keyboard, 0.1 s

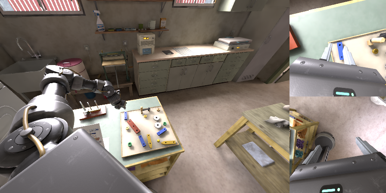R 613 344 -26, 0 100 0, 82 0 -57, 110. L -194 646 587, 9 92 37, 97 0 -23, 35. Base. Head 35 41. Camera 1547, 0 66 75, 100 0 0

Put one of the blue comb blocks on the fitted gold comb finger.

L> d4 f5 s10 q4
